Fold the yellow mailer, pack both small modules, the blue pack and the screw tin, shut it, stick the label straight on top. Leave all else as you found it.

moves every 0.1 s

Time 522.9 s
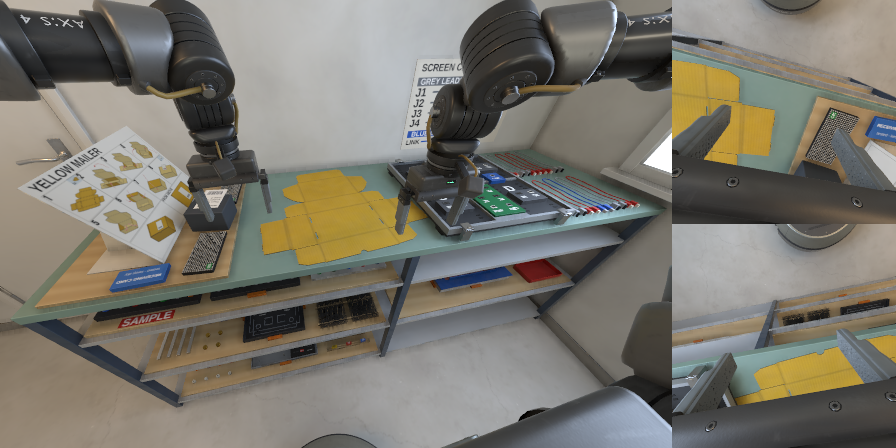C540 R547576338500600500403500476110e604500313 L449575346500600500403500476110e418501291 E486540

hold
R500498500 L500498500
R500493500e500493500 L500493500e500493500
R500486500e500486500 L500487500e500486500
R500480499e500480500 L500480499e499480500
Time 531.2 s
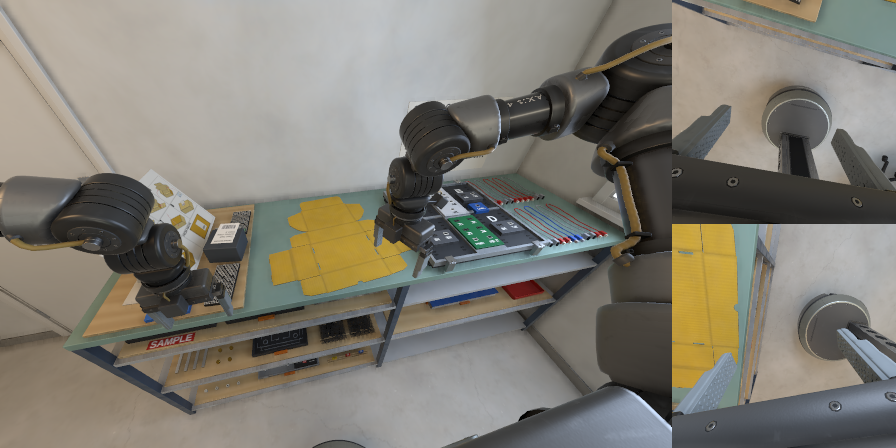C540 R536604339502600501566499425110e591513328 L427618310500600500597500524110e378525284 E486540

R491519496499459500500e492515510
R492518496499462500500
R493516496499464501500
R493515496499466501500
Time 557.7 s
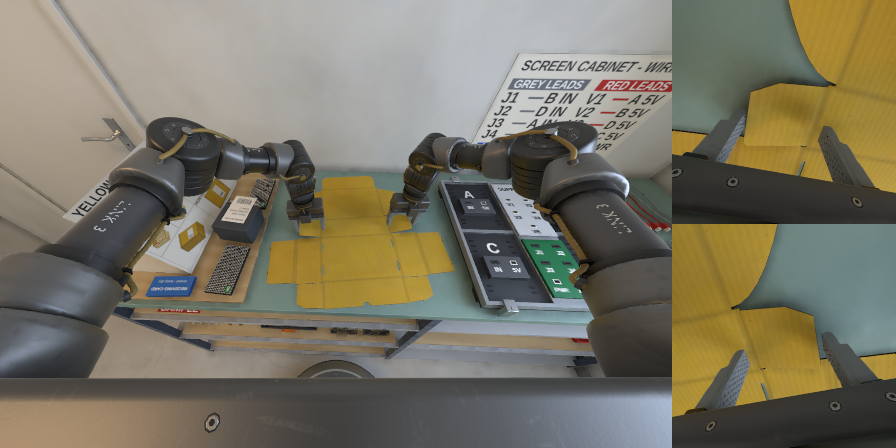C552 R558659373495600499600505507080e589558327 L478659367505600501600495507080e436558329 E500552

R494502500 L507501500
R496501499
R497499499
R496496499 L505495500
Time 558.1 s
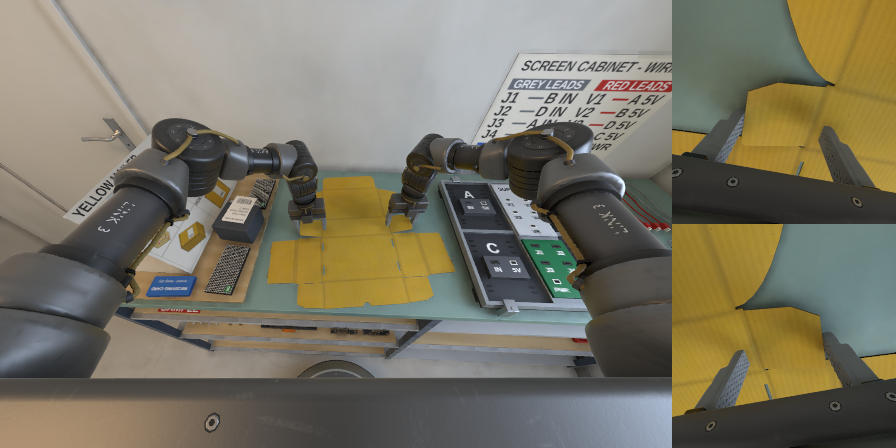C552 R557659373495600500600505507080e588559327 L479659367505600501600495508081e438559329 E500552

R494492500 L506489500
R493489500 L508486500
R493489499500499501500 L507487500
R494493499
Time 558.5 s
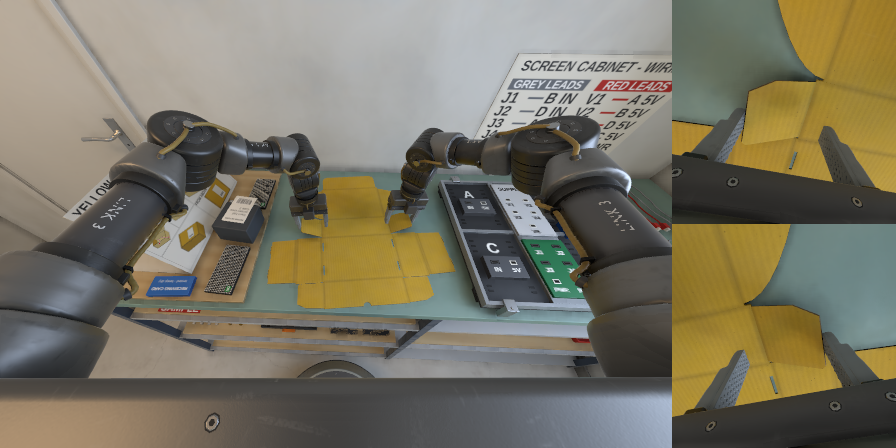C552 R556655373496600500600504507080e588556328 L481654368505600501600495507080e438556330 E500552

L503497500
R497499500 L502500500
hold
hold
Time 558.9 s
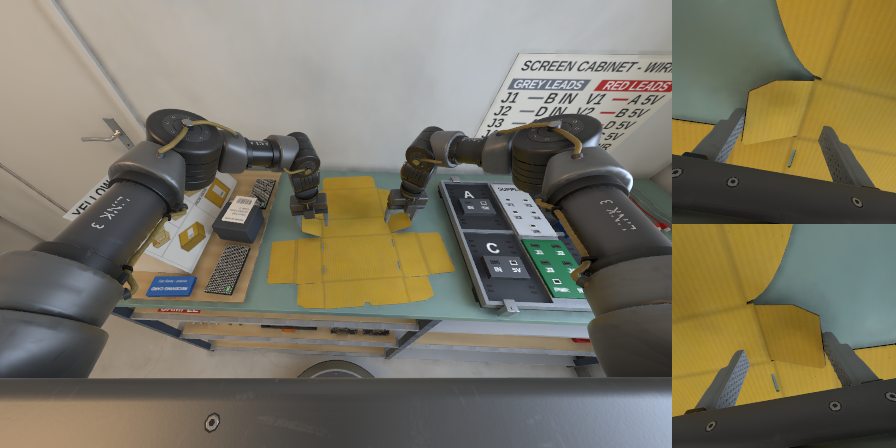C552 R556654373496600500600505507080e588556328 L481654368505600501600495508080e438555330 E500552

hold
R494494499e498491500 L506494500
R489487499e496487501 L510487501
R485484499e494488501 L514483501
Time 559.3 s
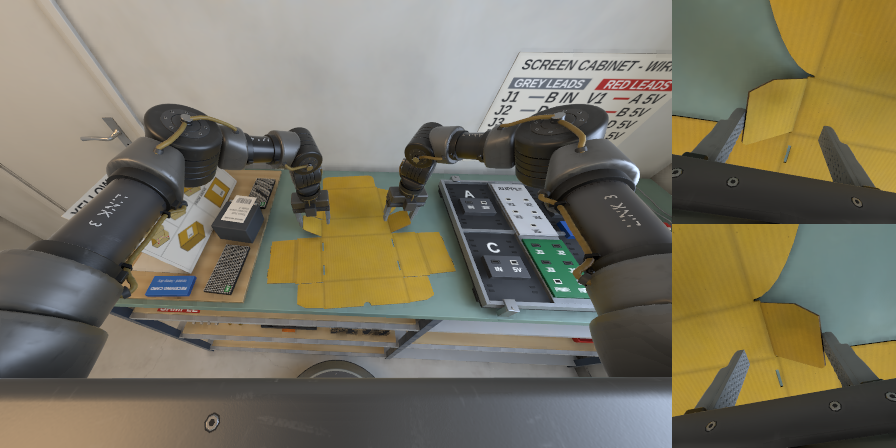C552 R553650373495600500600505507080e588552328 L483650368505600501600495507080e439553330 E500552

R485485499500500502490 L515485501500500498490
R487488498499500509500 L513488501500500491500
R489490499499500517480 L511492501501500483480
R485492499499500520500 L514494501501500481500
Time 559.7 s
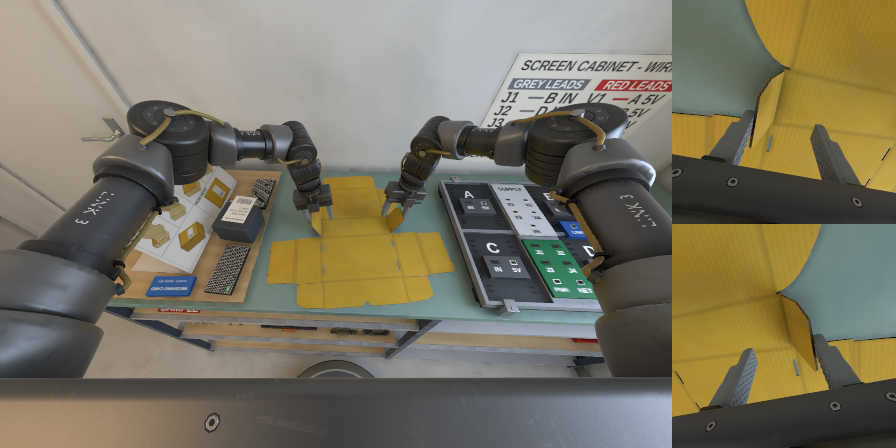C552 R548646372481598499598519507060e591551327 L488646368519598501598481507060e434552330 E500552

R478496498499500518489 L521497501501500482488
R475501498498500516500 L524500502501500484500
R477505498498500515500 L524504502501500485500
R476509498499500513500 L524508502501500487500
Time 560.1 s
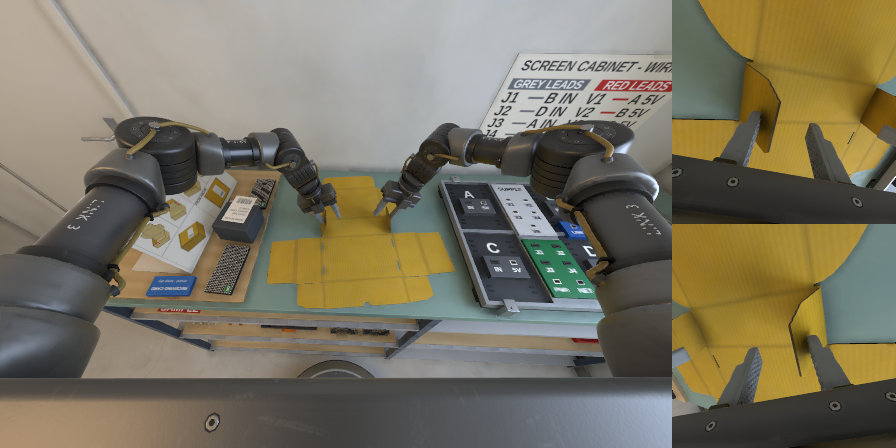C552 R539647372461592497592539507051e597556325 L497647369539592503592461507050e427557329 E500552

R476512498500500510500 L524513502501500490500
R478516498500500508500 L521517501501500492500
R483519499499500507500 L517519501501500493500
R488520500499500505500 L512520500500500495500
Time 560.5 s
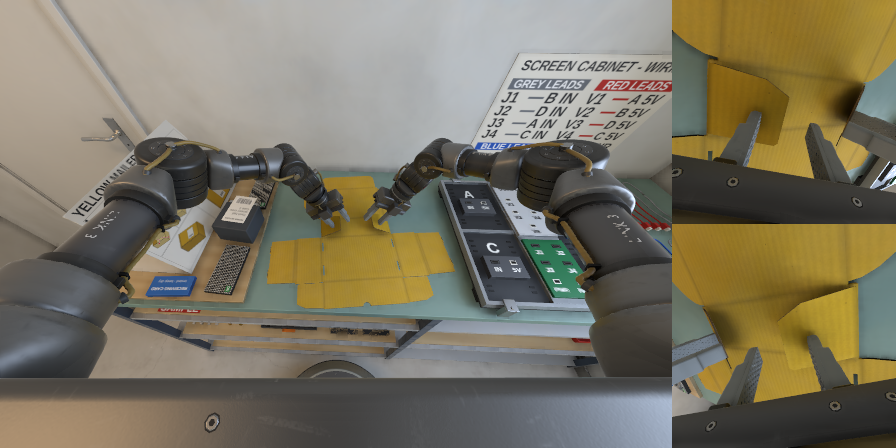C552 R531653371451587496587549506050e596564325 L505653369549587503587451506050e428566328 E500552

R492518500 L508518501
R496512499 L504512500
hold
hold
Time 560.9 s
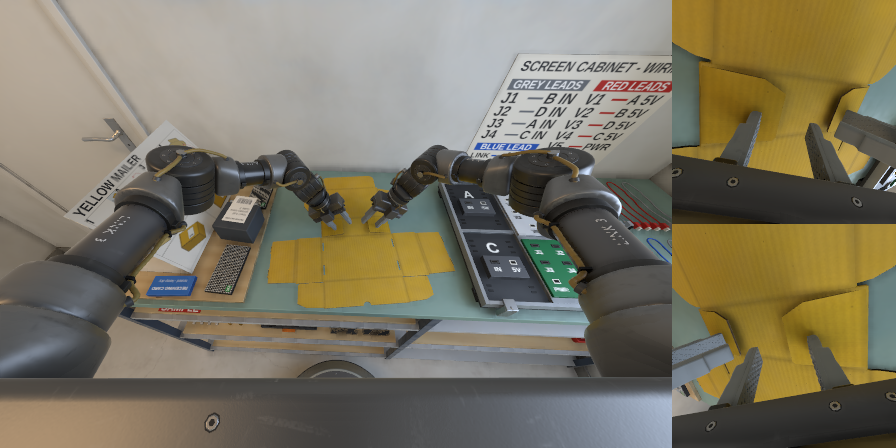C552 R530657372451587497587550506050e594567325 L507656370549587504587450506049e431569329 E500552

R501492499 L499493499e495492501
R503480500500500500500 L497481499e491483503
R506469501501500496500 L494469500500499504500
R510464500501500491504 L490464498500500509505
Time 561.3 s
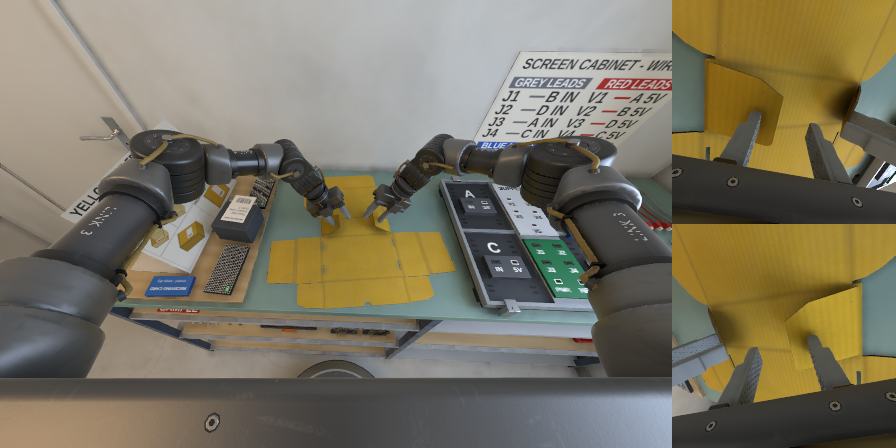C552 R532648371454588497588547507050e596562324 L505648369546589504588453507050e428563328 E500552

R513462500501500486500 L487462498499500514500
R519466499501500483513 L481466497498500516514
R531479490501500484500 L471478487498500516500
R544492481500500486508 L459491475499500515508
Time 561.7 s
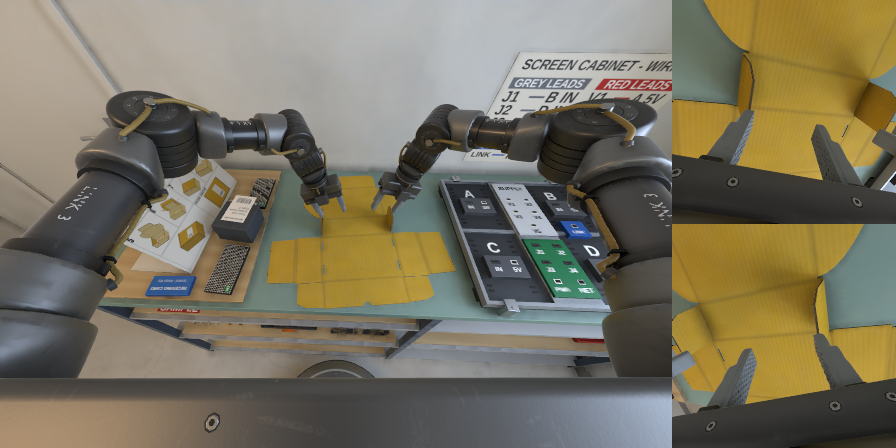C552 R541637369473596499596527507070e596549325 L496637366528596502596472507070e431548329 E500552

R552500474500500487500e529482488 L452499467499500514500
R551500473501500487508e528484487 L453500465499500513508
R551500473501500487500e526488487 L453499466499500513500
R552502473500500488500e526490486 L452501466499500512500
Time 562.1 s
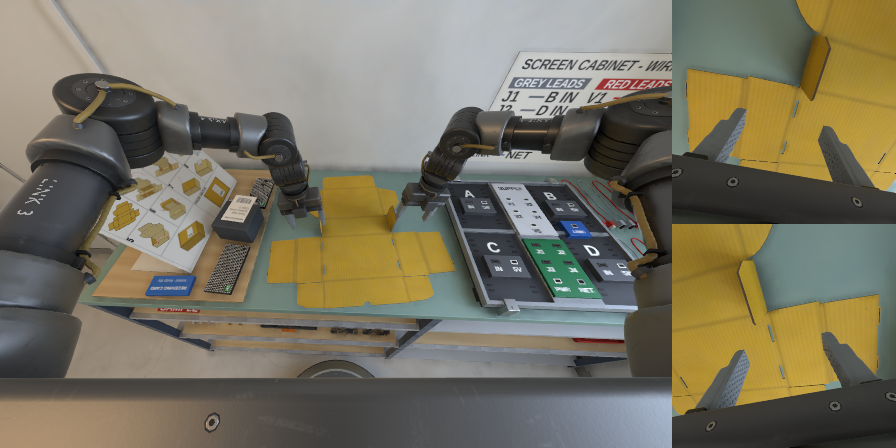C552 R559637360487599500599512507079e607543320 L480636354513599502599487508080e421543328 E500552

R552512473500500492500e530498483 L452511466499501508500
R550523474e536509479 L453524466
R544532477e534520479 L458533470499500501500
R536537481 L466538476
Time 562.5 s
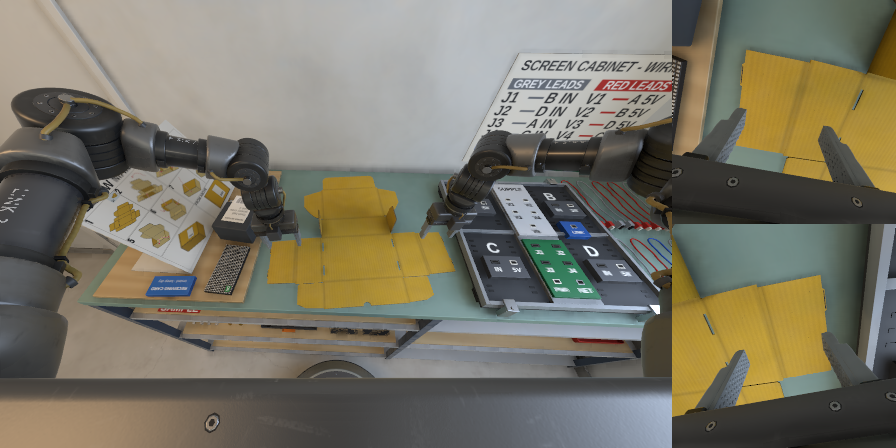C552 R579645350494600500600506507079e621546313 L462644342506600501600494507080e407546325 E500552

R522539488 L480539485
R509534496 L492534494
R501521500 L499521500
hold
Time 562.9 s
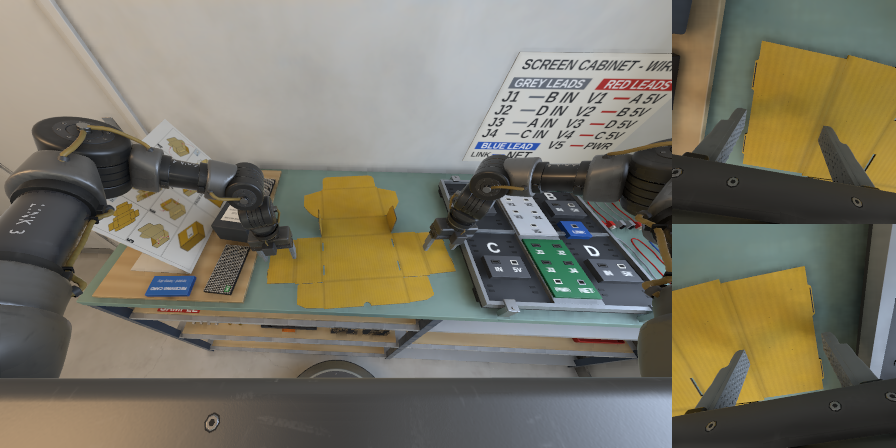C552 R584658347494600500600506507079e624554310 L456657337506600500600494508080e403555324 E500552

hold
R500499499
hold
L500500500
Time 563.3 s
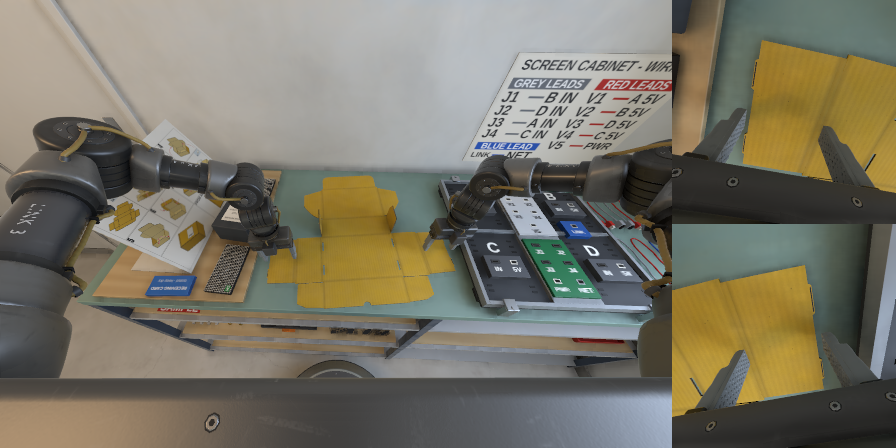C552 R584658347495600500600505507079e624554311 L457657338506600501600494508080e403555324 E500552

hold
R499500501
hold
hold
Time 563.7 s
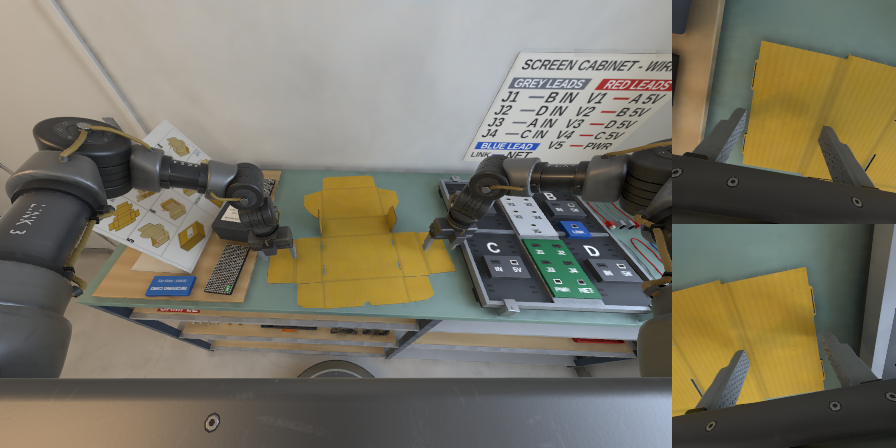C552 R584658347495600500600505507079e623554311 L457657338506600501600494508080e403555324 E500552

R500500500
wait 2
R501505499 L500505500
R502509499 L500509499
R502510499499500499500 L500511499e506504502
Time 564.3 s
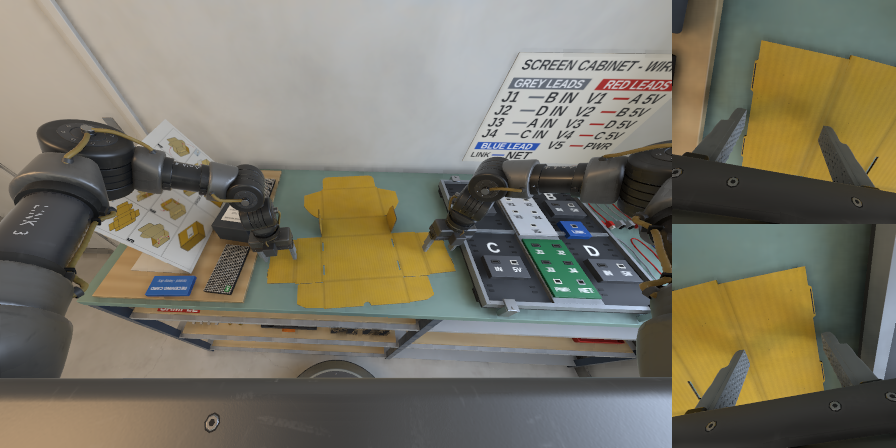C552 R585659347495600500600505507079e623555311 L457659338505600500600495508080e403556324 E500552

R501508500 L501508500e506502502
R499506500 L501506501e504504501
R499504500 L501504500
R497502499 L502502500500500500500
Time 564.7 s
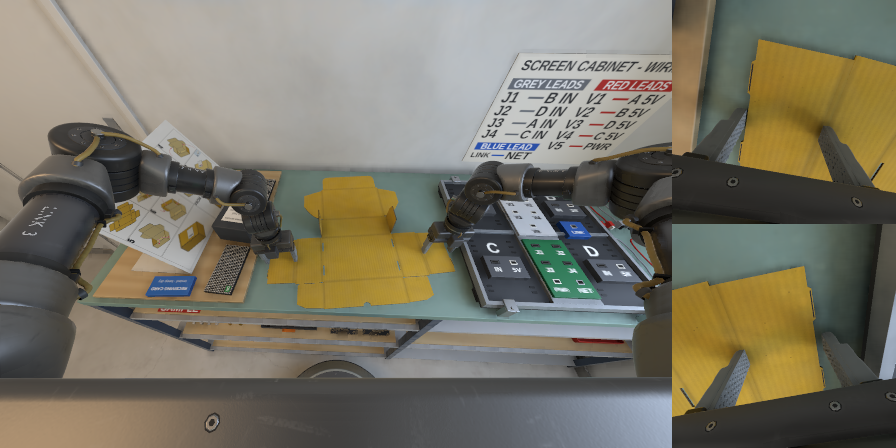C552 R585662347496600499600504507080e622557312 L457662338505600500600495508080e405558324 E500552

R495502499500499501500 L504502500
R493502499 L506502500
R492502499 L508501500
R493501500 L507501500
